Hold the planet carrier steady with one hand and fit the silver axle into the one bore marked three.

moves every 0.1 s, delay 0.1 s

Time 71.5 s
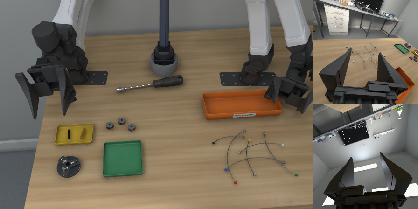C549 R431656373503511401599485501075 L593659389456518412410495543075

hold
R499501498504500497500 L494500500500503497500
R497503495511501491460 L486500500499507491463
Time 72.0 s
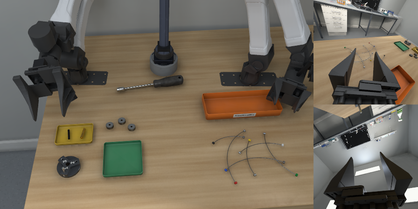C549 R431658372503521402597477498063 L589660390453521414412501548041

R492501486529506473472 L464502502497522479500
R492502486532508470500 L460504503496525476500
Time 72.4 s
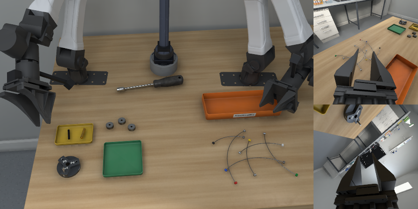C549 R428659368510556418582448475026 L575661391437533430435527571038

R493503487532515471500 L460509506492529475500
R492503487532517471500 L464509506491528475500
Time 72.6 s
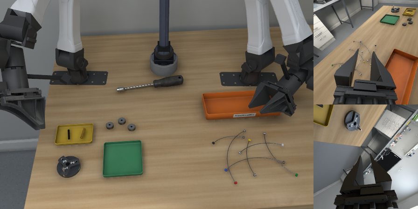C549 R427659366516571431567441455024 L567662392430540441456540580038

R493503487532519471500 L467510504489529476500
R493503487532520472500 L470510502488529476500
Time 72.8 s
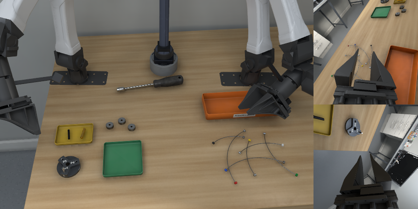C549 R426660363524580445549441435024 L560664393427548452478550584038

R493502487532521473500 L471509500487529478500
R493501487532522474500 L472505498485528478500
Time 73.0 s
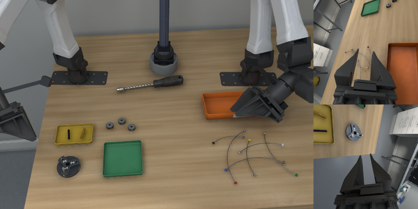C549 R425660361533585460528450418024 L553666393426556462503559581038

R494500488532522476500 L472503496483529479500
R495502488531522477500 L473502494482529481500
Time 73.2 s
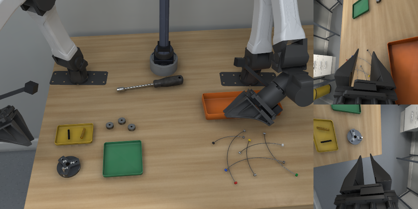C549 R423660359543586473508467406024 L548667393428562470526565572038

R502507490526518481500 L472503494482529482500
R513516492519512487500 L471503495483528483500
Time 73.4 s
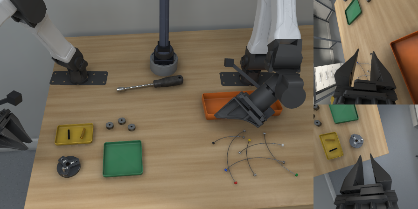C549 R423660357552584484491486401024 L542667391430567475546569556038

R517516494511507493500 L469502494483529484500
R516509495503503497500 L469502493483528485500
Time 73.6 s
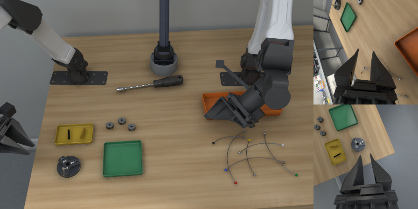C549 R426663356557581489483498401024 L536667390434572478562569538038

R512503497 L468502492482528486500
R507500499499500499500 L468501492482528487500
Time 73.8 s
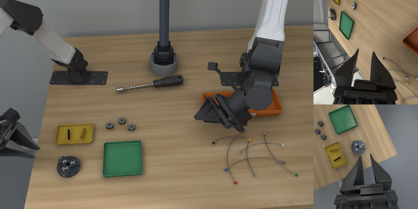C549 R428665355558581489482500402024 L530667387436575480573566516038

L467501491482528488500
L465501491482527488500
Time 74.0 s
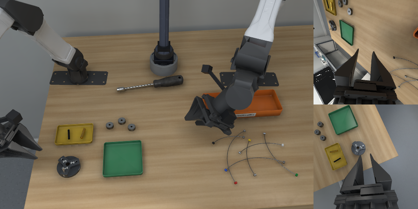C549 R429666355558581490482500402024 L523667385439577482579561494038

L463501491481527489500
L463501491480527490500
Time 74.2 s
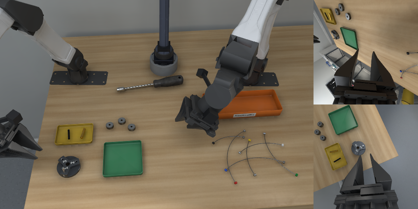C549 R429666355558581490482500402024 L515667382441578481580554472038

L462501491480527491500
L460501491480527491500
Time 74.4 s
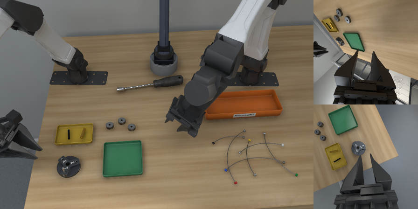C549 R429666355558581490482500402024 L508666380441578480575544451038

L459501490479527493500
L458500490478526494500
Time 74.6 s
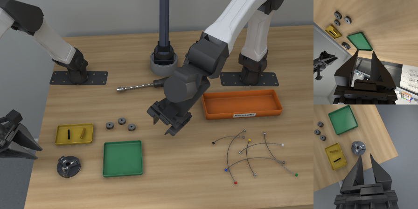C549 R429666355558581490482500402024 L499666378441578479567533433038

L455500489477525495500
L453499489477524497500
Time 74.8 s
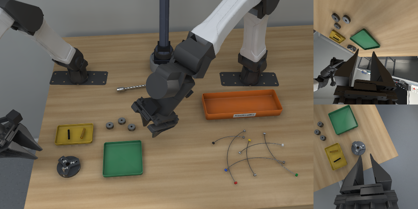C549 R429666355558581490482500402024 L491666376440577478555520419038

L455501489480521499500
L459504489484516500500
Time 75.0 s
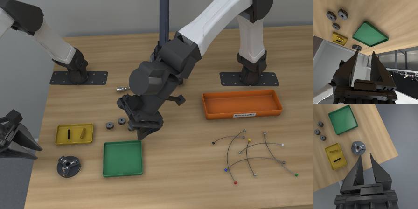C549 R429666355558581490482500402024 L483666374438575476542506409038

L465508490490509501500
L473511492495503502500
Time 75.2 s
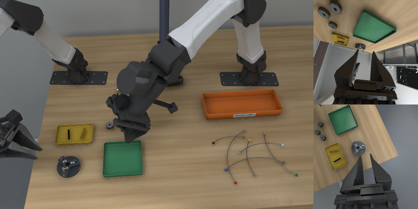C549 R429666355558581490482500402024 L476667372435572475533498406038

L480511494499500502500
L485510496501498502500
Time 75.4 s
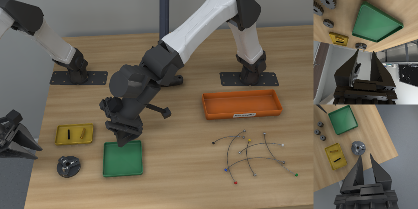C549 R429666355558581490482500402024 L472669371434571475532496405038

L489506497
hold
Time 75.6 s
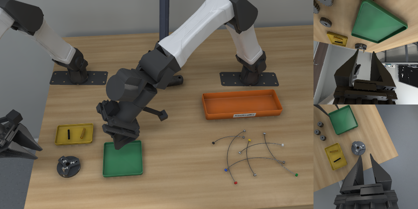C549 R429666355558581490482500402024 L470670371434571475534498406038

L495501499
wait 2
R507508498500500500500 L485503497500500501500
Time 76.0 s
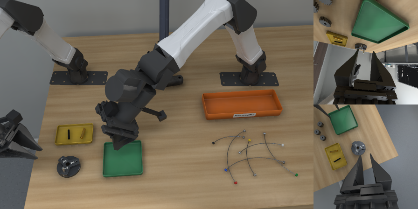C549 R429666355558581490482500402024 L469670370434571475534498406038

R512521497503500501500 L472505494
R516530499507501501500 L456506493502501503500
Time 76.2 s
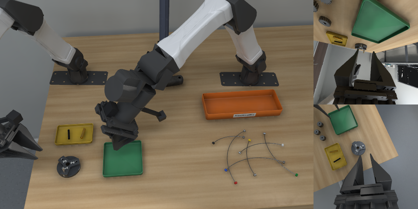C549 R429667355558581490482500402024 L468671370433570475534498406038

R516534501509502501500 L449507493503502504500
R514530504509501500500 L452511492
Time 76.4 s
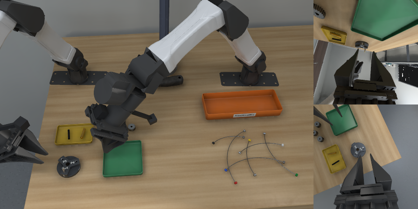C549 R432671354557582492482503402024 L460671368432569475533499406038

R512522505507501499500 L461515491
R508513503 L474517494
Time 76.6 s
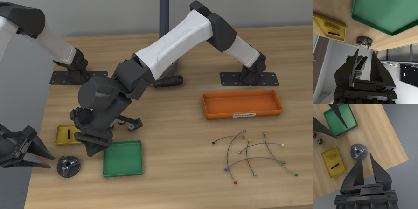C549 R435676354557582496481508402024 L450671366429566476532501405038

L484516497
L493514501502499498500
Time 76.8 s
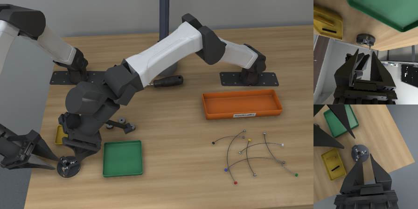C549 R437678355558582497480510403024 L444673364429566476532501405038

hold
hold
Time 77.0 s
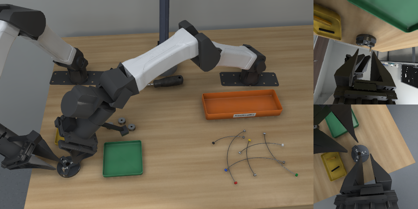C549 R437678355557582497480510403024 L442674364429566477532501405038

hold
R506505500499499501500 L498514502
R511507498498499502500 L497520502
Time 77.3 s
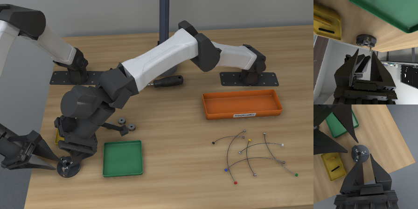C549 R437678355557582497480510403024 L442674364429566476533501405038

R512514500500500502500 L498524502502500498500
R509517501502500502500 L500525503502500497500
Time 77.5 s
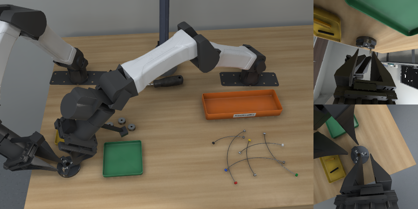C549 R439680355557582497481509402024 L442677364429567477533502406038

R505516501 L501525504
R503515500 L501522503
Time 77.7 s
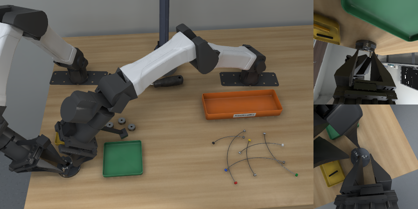C549 R440683355556583497481510402024 L441679364430568477533502405038

L501518503
hold
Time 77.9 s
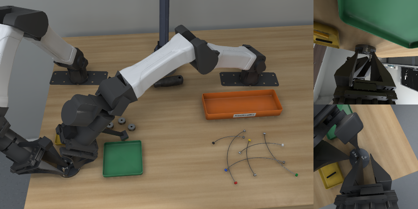C549 R441685354556583496481509402024 L442682364430568477533502405038

R501507503
L502512503501500498462
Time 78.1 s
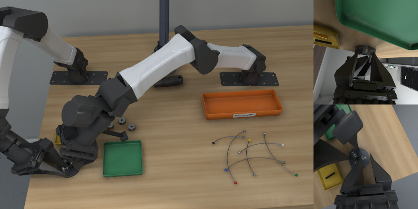C549 R441685354556583497481509402024 L441682364430568477533502405038

hold
hold
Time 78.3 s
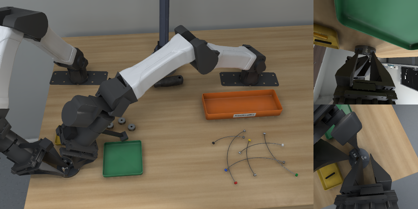C549 R441685354556583497481509402024 L441682364430567477533501406024

hold
L503513504502500497500
L506521506503500495500
L509528508504500493500
L510529507505500493500
hold
L509529509
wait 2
R501506502
R501505502501500500497
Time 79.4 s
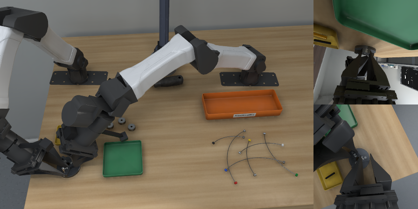C549 R441685354556583497481509402024 L441683364430567477533502406020

R500504502
R501504502501500500497
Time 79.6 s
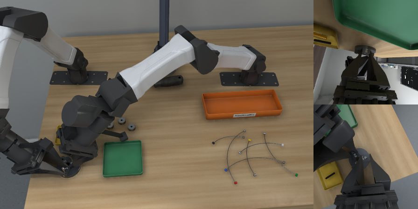C549 R441685354556583496480509402021 L441683364430567477533502406020

hold
R500504501501500501497
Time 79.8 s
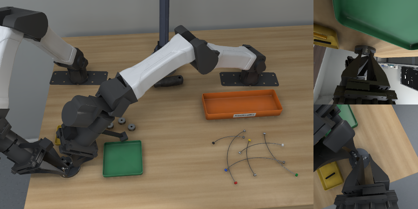C549 R441685354556583496481509402018 L441683364430567477533502406020

hold
R500504501501500501497
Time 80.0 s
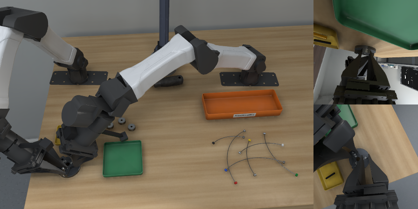C549 R441685354556583497481509402015 L441683364430567477533502406020

hold
R500504501501500501497
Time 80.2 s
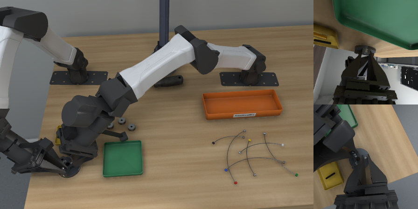C549 R441685354556583497481509402012 L441683364430567477533502406020

hold
R500504501501500501497
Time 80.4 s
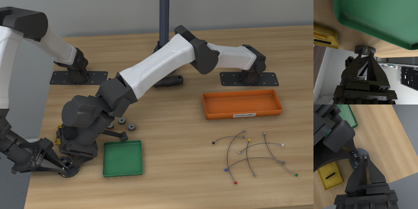C549 R441685354556583497481509402008 L441683364430567477533502406020

hold
R500503501
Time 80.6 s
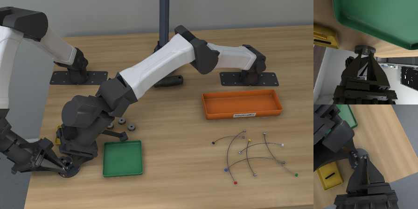C549 R441685354556583496480509402005 L441683364430567477533502406020

R500495499499500501500
R500487496496500501500
R500484495496500501508
R501481495
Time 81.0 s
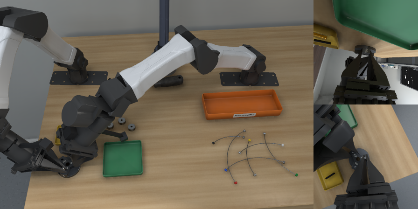C549 R441685354556583496480509402005 L441683364430567477533502406020

R500480496
R500483496497500501500
